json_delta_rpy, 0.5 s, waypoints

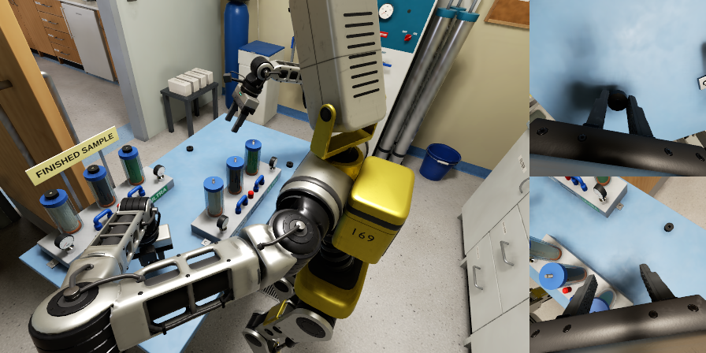R 445 -204 224, 31 36 -88, 77 -64 0, 67. L 378 269 47, 0 0 -100, -63 -77 0, 28. Base. Camera -17 498 717, 31 -69 -66, -88 -47 8

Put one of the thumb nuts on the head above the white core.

{"right": {"position": {"x": 0.0, "y": -0.2, "z": 0.0}}, "left": {"position": {"x": -12.8, "y": -131.8, "z": 136.1}, "rotation": {"roll": 0.1, "pitch": 0.2, "yaw": -0.1}, "grip": 0.00}, "base": {"forward": -0.1, "left": 0.0, "turn_left": 0.0}}
